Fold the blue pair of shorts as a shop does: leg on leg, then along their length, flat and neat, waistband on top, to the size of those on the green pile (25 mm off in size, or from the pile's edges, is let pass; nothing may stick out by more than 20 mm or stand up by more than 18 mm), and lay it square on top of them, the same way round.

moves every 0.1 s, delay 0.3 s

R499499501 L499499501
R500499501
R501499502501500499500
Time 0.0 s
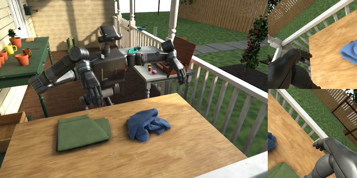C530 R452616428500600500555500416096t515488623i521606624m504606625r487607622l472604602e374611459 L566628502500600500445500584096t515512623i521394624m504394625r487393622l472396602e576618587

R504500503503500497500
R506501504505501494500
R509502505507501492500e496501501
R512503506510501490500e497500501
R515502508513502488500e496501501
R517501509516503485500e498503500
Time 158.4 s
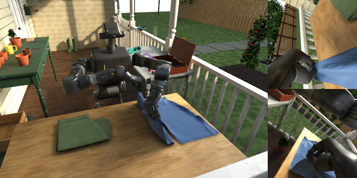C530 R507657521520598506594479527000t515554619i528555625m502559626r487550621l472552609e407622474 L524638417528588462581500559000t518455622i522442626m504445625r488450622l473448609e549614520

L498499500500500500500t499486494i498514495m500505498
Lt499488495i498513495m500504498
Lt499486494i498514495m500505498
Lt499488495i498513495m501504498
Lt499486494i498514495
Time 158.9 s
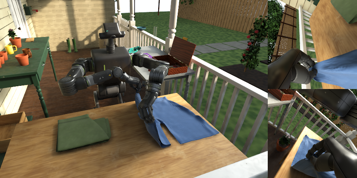C530 R504658520520598506594480527000t515554619i528555625m502559626r487550621l472552609e403623474 L518640415527589463581500559000t518455622i522442626m504446625r488450622l473448609e545613518

Lt500484493i499515495m501505498
Lt500481491i499517493m500506497
Lt501477488i499519492m500507496
Lt500480491i498517493m500506497r500501500
Lt499487495i499513495m501504498
hold
Lt500485493i499515495m501505498
Lt500482492i498516494
Lt499487494i499514495m500504498
R500499502 L502499502l500501500
R502499502 L506499504t499485493i499515494m500505497
R505499503 L512499506
R508499504 L518499507
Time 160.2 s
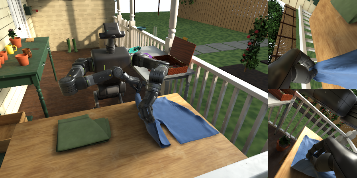C530 R504658520520598506594480527000t515554619i528555625m502559626r487550621l472552609e403623474 L518640415527589463581500559000t519455623i522442627m504446625r488451622l473448609e546614518

R509499505 L522499508499500500500t499487494i499514495m500504498
R510499505 L524499509
R510499505 L524499509499500499500
R510500505 L523499509
R510500505 L522499509
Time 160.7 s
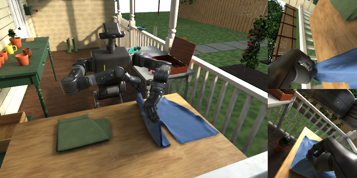C530 R508658521519598506594480527000t515554619i528555625m502559626r487550621l472552609e408623475 L527640418527589462581500559000t518455623i521442626m504446625r488451622l473449609e553615521

R510499505 L523500509
R510499505 L523500509499500499500e512500509
R511499505 L523500509
R511500505 L522499509
R510500505 L522500509
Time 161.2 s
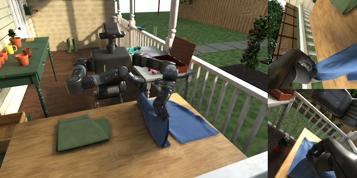C530 R514658523519598506594480527000t515554619i528555625m502559626r487550621l472552609e414623475 L539640422528588462581500559000t518455623i522442626m503446625r488451622l473449609e560616526

R510500504e511497502 L522501508
R510500505 L522502508499500499500
R510500505 L521503508
R510502505 L521503508498500499500
R511504505 L520506508
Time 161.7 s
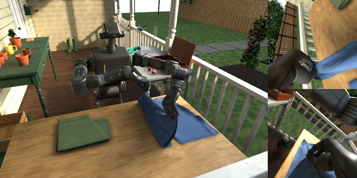C530 R520659525519598506594480527000t515554619i528555625m502559626r487550621l472552609e421622476 L552641425528588461581500559000t518455623i522442626m503446625r488451622l473449609e565618531

R511505505 L521509508499500499500
R511505505 L521510508499500498500
R511506505 L521510508e508504510
R511506506 L520511508499500499500
R510506505 L520511508498500499500
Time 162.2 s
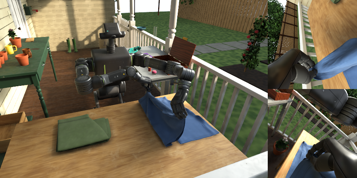C530 R526661527519598506594480527000t515554619i528555625m502559626r487550622l472552609e427624478 L563645429530586459581500558000t518455623i522442626m503446625r488451622l473449609e570622535

R510506505 L519512508
R510506505 L519512508499500499500
R510506505 L518512507499500499500
R510507505 L519512507498500499500
R510507505 L518513507498500499500
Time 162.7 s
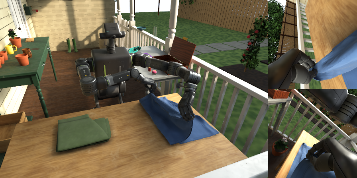C530 R532665529519598506594480527000t515554619i528555625m502559626r487551622l472552609e433626480 L575652432531585457581500558000t518455623i522442626m503446625r488451622l473449609e574625540

R509507505 L518513507499499499500
R509507505 L518513507499499498500
R509508505 L518514507499500498500
R510507505 L518514507
R510507505 L518514507498500499500
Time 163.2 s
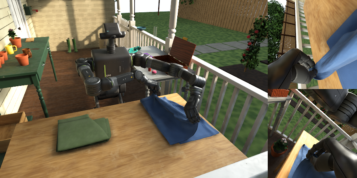C530 R538669531519598506594480527000t515554619i528555625m502559626r487551622l472552609e439629482 L585659435533583455581500559000t518455623i522442626m503446625r488451622l473449609e577630544

R510507505e510502506 L518513507t499485494m501505498
R509507505 L518513508499500499500t499487494m501504498
R509507505 L518512507499500499500t499485494
R509507506 L518514507499500499500t499481491i498517493m500506497
R509507505 L517513507498500499500t500477488i498519492m500507496
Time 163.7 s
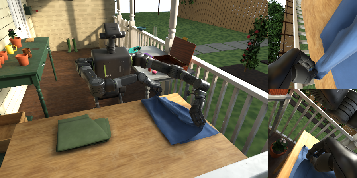C530 R544674533519598506594480527000t515554619i528555625m502559626r487551622l472552609e444631485 L595667438534582453581500559000t519455623i522442626m504447625r488451622l473449609e578634546

R508506505 L516511507t501474486i498521491m501508496
R507505504 L514509506499500499500t502471484i499523490m501509496
R505504504 L510506504t503468480i499525488m501509495
R502502503 L505504502
L500501501500500499500t502469481
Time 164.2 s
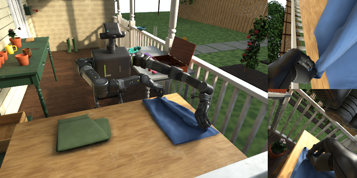C530 R549678535519598506594480527000t515554619i528555625m502559626r487552622l472552609e448633488 L605674441535580452581500559000t518454622i519442626m504447625r488451622l473449609e578637547

hold
hold
L499498501
R499499501 L500498501
R500500501 L501499501
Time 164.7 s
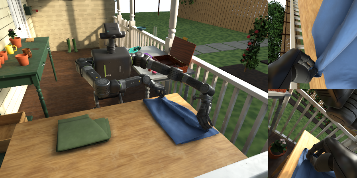C530 R551679535519598506594480527000t515554619i528555625m502559626r487552622l472552609e449634489 L607676442535580451581500558000t521453622i522442626m504451623r488451622l473449609e578638546

R501501502 L502501502
R502501503 L504503503
R502502503 L506505504
R503502503 L508506504
R503503503e504510505 L508505504
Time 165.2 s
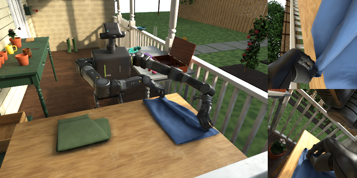C530 R552680535519598506594480527000t515554619i528555625m502559626r487552622l472552609e450634489 L609677443535580451581500558000t521453622i522442626m504451623r488451622l473449609e577638546

R504503503e504514506 L508505503
R503503503e504513506 L508505503
R503502503 L508505503
R503502503 L506504504
L504502503
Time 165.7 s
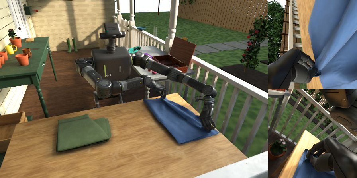C530 R554682536519598506594480527000t515554619i528555625m502559626r487552622l472552609e452639492 L613681444535580451581500558000t521453622i522441626m504451623r488451622l473449609e575638543

R500500502 L502501503
hold
L499499501
hold
hold
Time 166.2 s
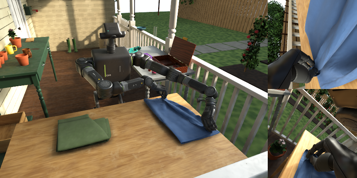C530 R556683537519598506594480527000t515554619i528555625m502559626r487552622l472552609e453640493 L616683445535580451581500558000t521453622i522441626m504451623r488451622l473449609e573637541

hold
L498498502
hold
hold
hold
hold
